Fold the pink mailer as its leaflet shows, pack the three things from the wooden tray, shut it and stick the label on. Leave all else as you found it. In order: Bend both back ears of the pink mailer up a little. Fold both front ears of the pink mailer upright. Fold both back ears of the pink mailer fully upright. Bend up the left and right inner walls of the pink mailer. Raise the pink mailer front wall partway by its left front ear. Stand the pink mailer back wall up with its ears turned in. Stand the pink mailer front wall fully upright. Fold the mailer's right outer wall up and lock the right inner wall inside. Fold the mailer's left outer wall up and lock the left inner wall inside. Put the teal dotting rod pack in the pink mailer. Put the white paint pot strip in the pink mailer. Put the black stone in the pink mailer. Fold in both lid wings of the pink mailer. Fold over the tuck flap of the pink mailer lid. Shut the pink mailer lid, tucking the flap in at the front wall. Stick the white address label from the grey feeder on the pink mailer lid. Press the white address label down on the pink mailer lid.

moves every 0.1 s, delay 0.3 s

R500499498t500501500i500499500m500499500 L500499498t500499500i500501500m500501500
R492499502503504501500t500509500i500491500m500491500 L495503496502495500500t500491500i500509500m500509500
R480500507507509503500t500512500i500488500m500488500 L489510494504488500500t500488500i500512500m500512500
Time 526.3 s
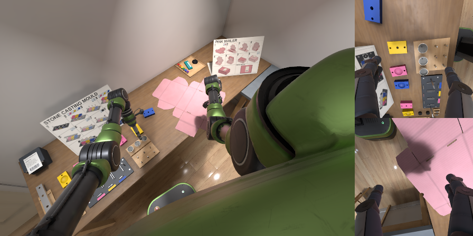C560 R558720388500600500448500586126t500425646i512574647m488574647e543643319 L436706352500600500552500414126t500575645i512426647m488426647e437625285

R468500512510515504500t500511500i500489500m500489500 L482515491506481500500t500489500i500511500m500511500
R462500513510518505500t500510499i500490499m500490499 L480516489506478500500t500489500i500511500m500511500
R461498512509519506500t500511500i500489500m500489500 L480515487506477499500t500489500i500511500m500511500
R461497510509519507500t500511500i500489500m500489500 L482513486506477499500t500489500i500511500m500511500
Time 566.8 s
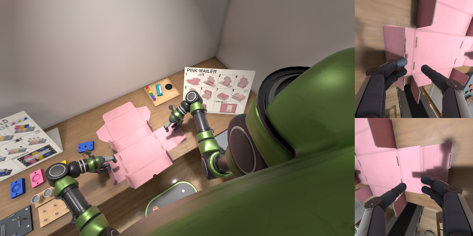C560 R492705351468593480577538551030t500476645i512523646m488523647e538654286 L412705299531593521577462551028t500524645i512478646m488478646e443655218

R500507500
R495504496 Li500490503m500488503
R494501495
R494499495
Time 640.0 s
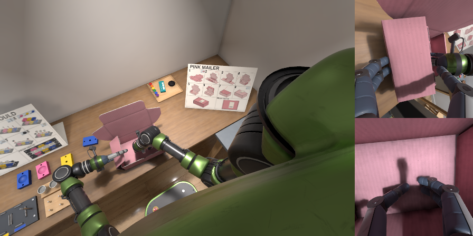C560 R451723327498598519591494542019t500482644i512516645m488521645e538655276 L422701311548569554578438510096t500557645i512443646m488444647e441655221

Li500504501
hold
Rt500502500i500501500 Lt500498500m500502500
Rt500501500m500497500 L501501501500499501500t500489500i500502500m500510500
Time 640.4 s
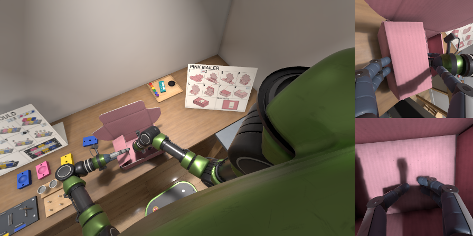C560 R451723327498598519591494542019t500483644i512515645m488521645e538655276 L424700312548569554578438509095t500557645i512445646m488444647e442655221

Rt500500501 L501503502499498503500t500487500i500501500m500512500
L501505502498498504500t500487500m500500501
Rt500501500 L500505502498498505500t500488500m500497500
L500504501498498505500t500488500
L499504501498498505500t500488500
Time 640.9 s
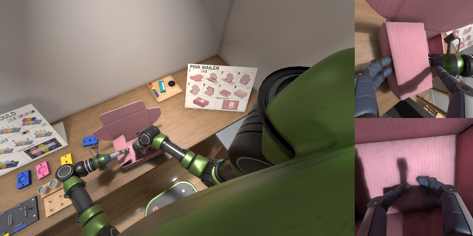C560 R451723327498598519591494542018t500483643i512516645m488521645e538655276 L424700313547570554578439510085t500549645i512446646m488448646e443655220

Rt500502500i500499500m500496500 L499505501497498505500t500488500
Rt500503500i500498500m500495500 L499505501497498505500t500499500i500503501m500502501
Rt500504500 L499505502497497505500t500489497i500515501m500514501
L499504502498497505500t500480493i500526500m500524500
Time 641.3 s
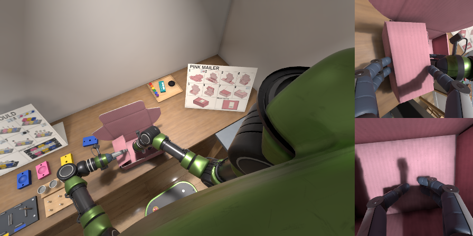C560 R451723327498598519591494542019t500483643i512516645m488521645e538655276 L423702313542574553582444514073t500536645i512445646m488445646e444655219

Rt500501501m500496501 L499504502498498505500t500471489i500529498m500527498
Rt500499501i500502500m500497501 L499504502498498505500
Rt500497501m500498501 L500504502498498505500t500471490i500529498m500526498
Rt500496502i500503501m500499501 L500503502498498504500
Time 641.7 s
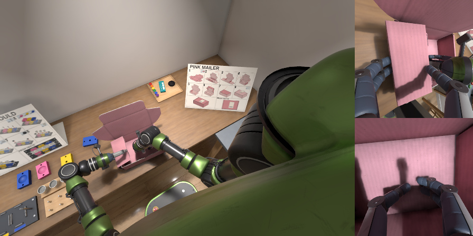C560 R451723327498598519591494542015t500485643i512514645m488520645e538655276 L422703313535578552585450518068t500533645i512447646m488448647e445655218

Ri500503501 L500503501498499504500
Rt500495502 L500503501498499504500
Rm500500501 L501505501496497509500
L503506500494494516500
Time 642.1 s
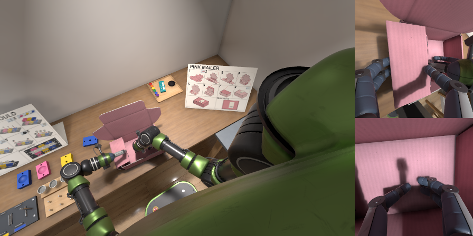C560 R451723327499598519591493542016t500485643i512516645m488520645e538655276 L421705313528582551587456523063t500530644i512449646m488451646e446655217

Ri500501500 L505508499493491521500
L505509498494490523500
L504511497495490521500
Rt500496502 L501515496496490520500t500477492i500529497
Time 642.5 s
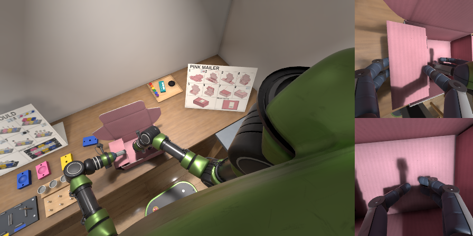C560 R451723327498598519591493542017t500485643i512518646m488520645e538655276 L421707313516587547590468528060t500528644i512450646m488452646e448655214

Rt500497502i500499500m500499502 L500520495497491518500t500476492i500527497
Rm500499501 L499526494497493515500
L499531494498495512500
Rm500500501 L499535493498496509500
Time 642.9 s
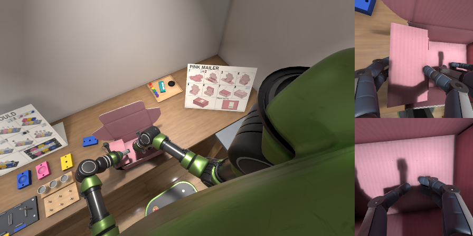C560 R450723327498598519591494542018t500484643i512519646m488519645e537655276 L421708313492589545592489538060t500528642i512449647m488452647e451655207

Rt500497501i500501500m500501501 L499537491498497508500
Rt500496501 L499538490498497507500
R498502502500500500500 L498502502499500499500
hold
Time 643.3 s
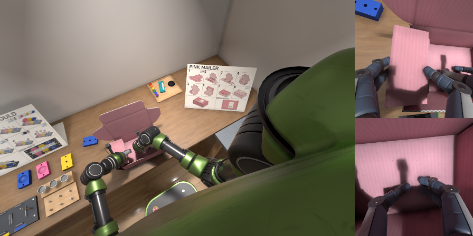C560 R450723328498598520591494542017t500484644i512518646m488519645e537655277 L420708314483585550591494541061t500528640i512448647m488451647e452654204

hold
R499502501500500500500
hold
R501502500t500499501i500499500m500499501 Lt500477495i500520499m500518499
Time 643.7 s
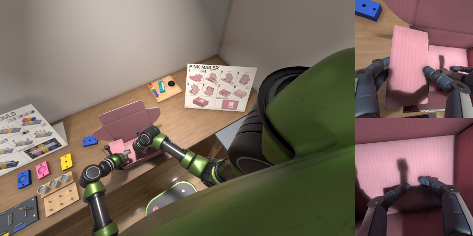C560 R450723328498598519591494542018t500484643i512519646m488519645e537655276 L421707313488585552591489540061t500528642i512448647m488452647e453654203

Li500521499m500519499
hold
Rt500499501 Li500523499m500521499
Rt500498501 L499504502498498504500
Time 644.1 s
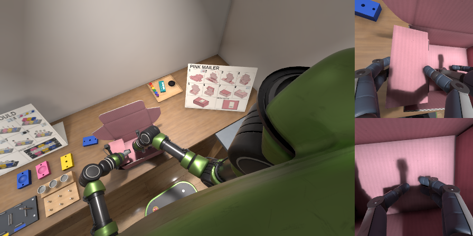C560 R450723328498598519591494542020t500483644i512519646m488520646e538655276 L421707313487585551591490540061t500528642i512448647m488452647e453654203

Ri500501500
hold
Rt500497501
hold
Rm500501500
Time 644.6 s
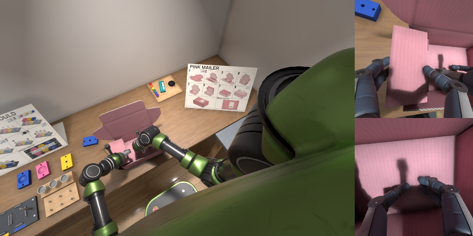C560 R450723328498598519591494542020t500483644i512519646m488520646e538655276 L421707314487585551591490539061t500527643i512447647m488451647e453654203

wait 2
R501504500 L498504501499501498500
R501506500 L496503501499505492500
R501508500 L495502501500507487500
R501510500m500500501 L496501501500509485500
L497500501501510484500
L497499500501510484500m500519499
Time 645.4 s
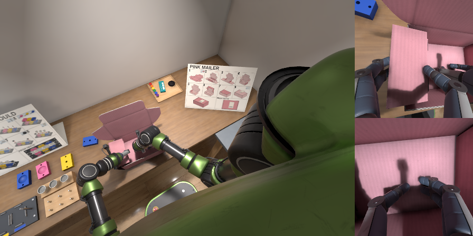C560 R450723328497598519591494542020t500483644i512519646m488520646e538655276 L421707313495586551592484536060t500528644i512449647m488452647e453654205

Rt500497501m500498501 L499499501501508488500
L500500501
Rt500497501i500499500 Li500521499
Rt500498501 L502501502
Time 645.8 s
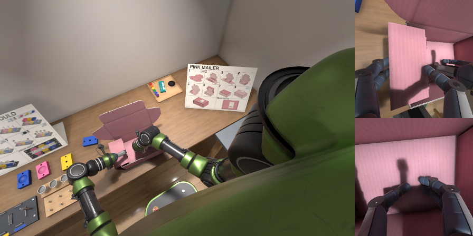C560 R450723328498598519591494542019t500484644i512519646m488521645e537655276 L420707313514585551591468528060t500528645i512449647m488453647e450655212

Rm500497501
Rt500499501i500499500
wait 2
Rt500498501
hold
Rt500497501i500501500
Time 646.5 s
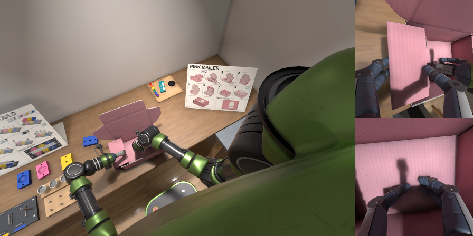C560 R450723328498598519591494542019t500484643i512518646m488521645e537655276 L420707313517584551590466526060t500528645i512449646m488452647e448655214

Rm500498501
hold
Rt500498501m500497501 L502501502501502498500
Rt500499501i500499500 L501500501502503495500
Rm500496501 L500499501503505491500
L499498501504507488500
L499497501504508487500
Rm500497501 L499497501505508486500
Rt500498501 L500497502505508486500
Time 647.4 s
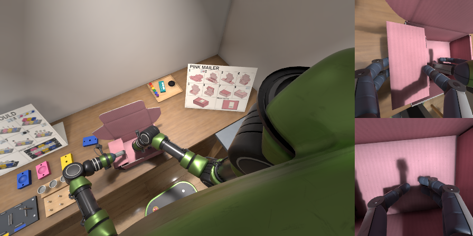C560 R450723328498598519591494542019t500484643i512518646m488521645e537655276 L419706313521583552589463524060t500528645i512449646m488452647e447655215

L500498502504507489500
Ri500501500
Rt500497502m500498501
hold
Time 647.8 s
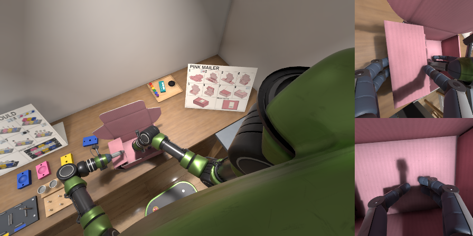C560 R450723328498598520591493542018t500484643i512517646m488521645e537655276 L419705313535577553585450517063t500529645i512447646m488450647e443655220

hold
Rt500496502
hold
Ri500501500
Rt500495502m500498501
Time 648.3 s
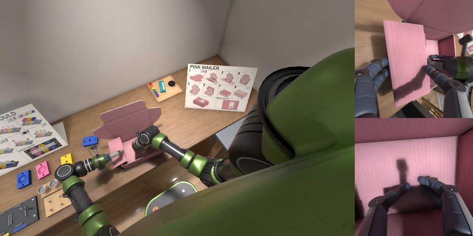C560 R450723328498598520591494542018t500485644i512518646m488522645e537655276 L418705313539575553583446515063t500529645i512447646m488450647e442655221

hold
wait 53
Lt500490497i500506501m500507500
Lt500525501i500519501m500520500
Lt500531500
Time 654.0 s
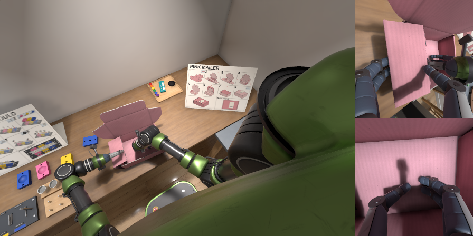C560 R450723328498598520591494541019t500485644i512519646m488522645e537655276 L418705313539575553583446514063t500529645i512447646m488450647e441655221

Lt500531499
Lt500531494i500509500m500511499
Lt500510498m500509499
L501499499500500499500t500498500m500510498
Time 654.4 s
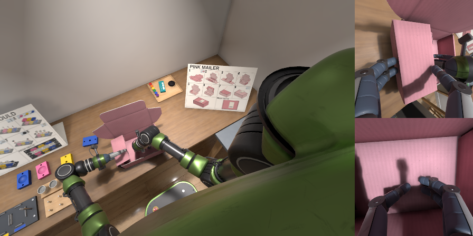C560 R450723328498598519591494541019t500485644i512519646m488522645e537655276 L419705313541574553583445513072t500551647i512461647m488463647e441655222

Lt500489503m500512498
L501500500t500490502m500511498
Lm500509498
hold
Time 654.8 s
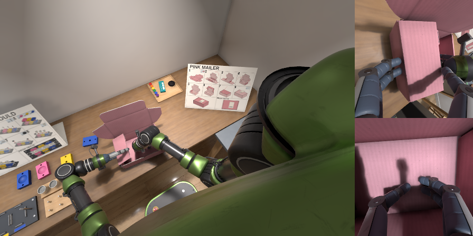C560 R450723328498598519591494541019t500485644i512519646m488522645e537655276 L419705313542574553582444512080t500565644i512466647m488470646e441655222

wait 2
L501500500499500501500t500492500i500501500m500498501
L501501501499499503500t500489500
L502501502498499504500t500489500
L502502502498498505500t500489500
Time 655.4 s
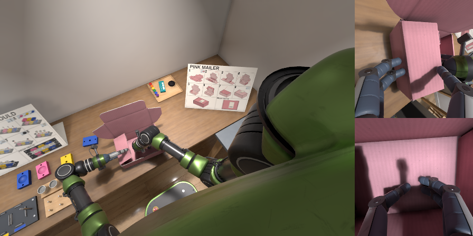C560 R450723328498598520591494541019t500485644i512519646m488522645e537655276 L419705313542574553582444513069t500557646i512466647m488475645e441655222

L501502502498498505500t500488500
L501502502498498505500t500488500
L501502502498499504500t500497499i500505499m500504499
L501502502498499504500
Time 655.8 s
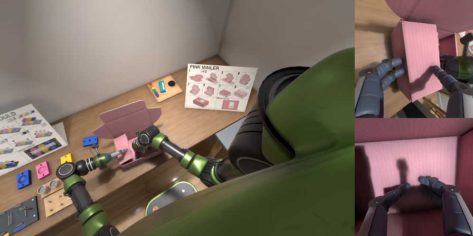C560 R450723328498598520591494541019t500485644i512519646m488522645e537655276 L419705314538577552584448515057t500544646i512467647m488473646e442655221

L502502502498499504500t500498499i500509499m500508499
L502502502498498505500
L502502503498498505500
L502502503498498505500
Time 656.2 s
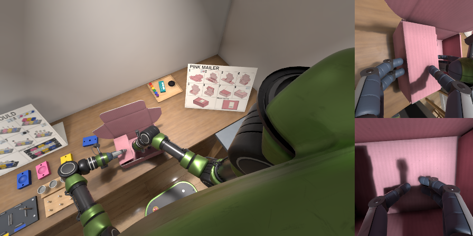C560 R450723328498598520591494541019t500485644i512519646m488522645e537655276 L419706314533580551587453517049t500539645i512471646m488474646e443655220

L502502503498499504500
L503502503498499504500t500500501i500501500m500505500
Lt500502500i500499500m500504500
Lm500503500
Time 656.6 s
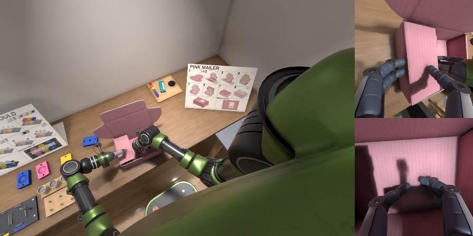C560 R450723328498598520591494541019t500485644i512519646m488522645e537655276 L420706315527583549589459521044t500536645i512475646m488476646e444655219

Lt500503500m500503500
hold
Li500499500m500503500
L501502502500499501500t500499500i500501500m500504500
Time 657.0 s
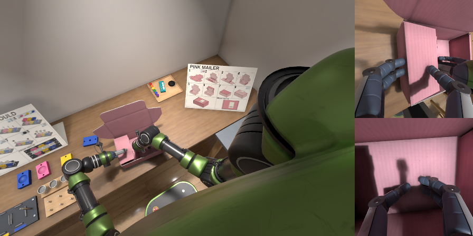C560 R450723328498598520591494542019t500485644i512519646m488522645e537655276 L420707315524584548590462522046t500537645i512474646m488475646e445655218

L501505501497496510500t500496500i500503500m500506500
L501508501493492519500m500506499
L502510500492489525500
L503510500494488525500t500495500i500504500m500507499
L503510499496490523500
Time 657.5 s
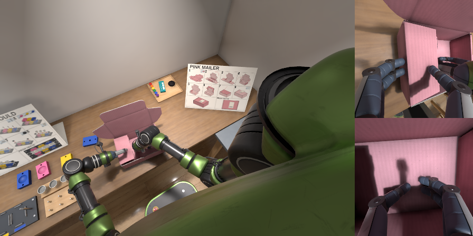C560 R450723328498598520591494542019t500485644i512519646m488522645e537655276 L420707315521586548591465524047t500538645i512474646m488476646e445655218

L502512499498491519500i500504500m500506500
L501514498500494514500t500496499i500504499m500508499
L502516498502496510500t500495499i500505499m500509498
L502516497504498506500t500494499i500505499m500509498
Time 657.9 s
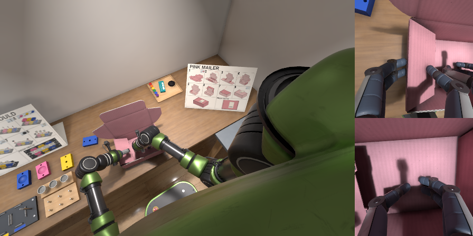C560 R450723328498598520591494542019t500485644i512519646m488521645e537655276 L419710315489591541593494537038t500534645i512478646m488479646e449655210

L502515497505500502500t500494499i500505499m500510498
L502513496505501500500t500494499i500507499m500511497
L502510497505501499500t500495499i500508498m500512496
L503507497t500495499i500508498
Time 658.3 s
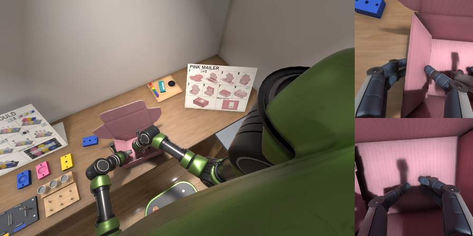C560 R450723328498598520591494542019t500485644i512519646m488522645e537655276 L419715314474587541590507543031t500529644i512481645m488482646e451654205

Lt500494499m500512497
Lt500497500i500505499m500510498
Lt500500501i500504499m500508498
Lt500502501i500502500m500507498
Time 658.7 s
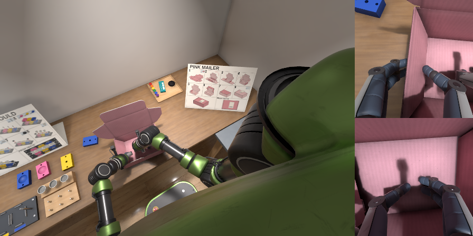C560 R450723328498598520591494542019t500485644i512519646m488522645e537655276 L419717313474584547590505542025t500526644i512483645m488484646e452654202

Lt500501501i500505499m500510497
Lt500490497i500511496m500517494
Lt500487496i500513495m500518493
L502504500500501499500t500486496i500514495m500520493
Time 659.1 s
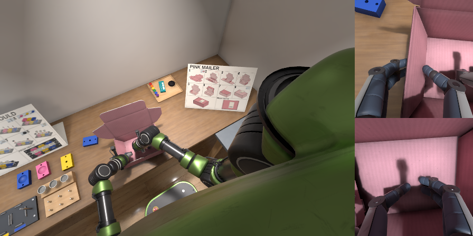C560 R450723328498598520591494542019t500485644i512519646m488522645e537655276 L420717313474584547590505542026t500526644i512483646m488483647e452654202

L502503499t500487496i500514495m500520492
L501503499t500487496i500515495m500521492
L500503499t500487496
L500503498t500486496i500515495m500520492
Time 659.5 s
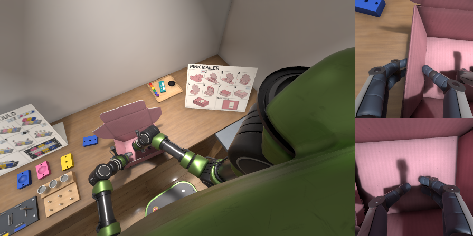C560 R450723328498598520591494542019t500485644i512519646m488522645e537655276 L420718313474584547591505542023t500524644i512484645m488484646e452654202

L499502498t500485495m500520492
L499502498t500483494
L499502498t500482494i500513495m500519492
Lt500481493
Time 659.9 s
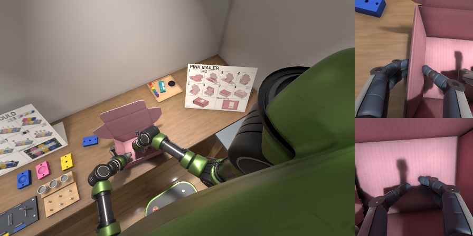C560 R450723328498598520591494542019t500485644i512519646m488522645e537655276 L419718313474584547591505542020t500524644i512487645m488487646e452654202

Lt500478492i500515494m500521491
hold
Lt500477491i500515493m500521490
hold
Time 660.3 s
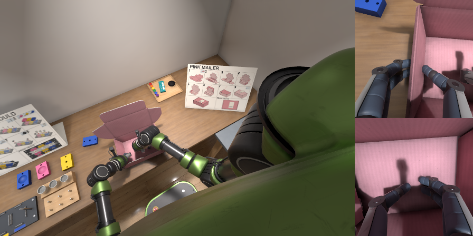C560 R450723328498598519591494542019t500485644i512519646m488522645e537655276 L418718312474584547591505542018t500524644i512489645m488490645e452654202

Lt500477490i500516493m500522489
Lt500489502
Lt500488502
hold
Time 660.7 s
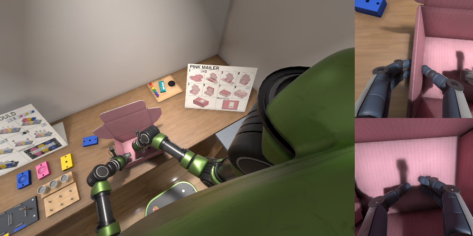C560 R450723328498598519591494542019t500485644i512519646m488522645e537655276 L418718312474584547591505542015t500522644i512490644m488491645e452654202

Lt500487499
hold
Lt500487498
Lt500487499
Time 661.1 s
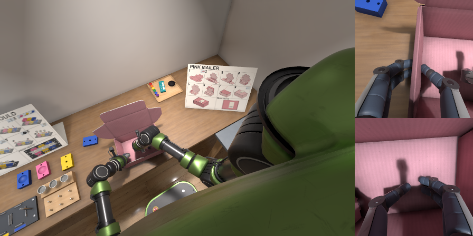C560 R450723328498598520591494542019t500485644i512519646m488522645e537655276 L418718312474584547591505541012t500521648i512491644m488492645e453654202

hold
hold
hold
hold
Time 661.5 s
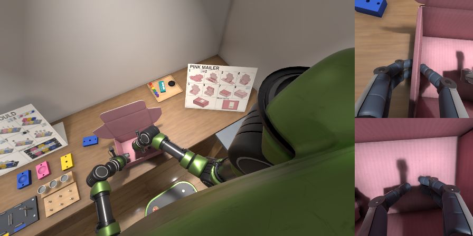C560 R450723328498598520591494542019t500485644i512519646m488522645e537655276 L418718312474584547591504541011t500519649i512491644m488492645e453654202

Lt500481493i500500501m500501500
Lt500470485i500508497m500510496
Lt500461478i500516492m500518491
Lt500462477i500522488m500524487
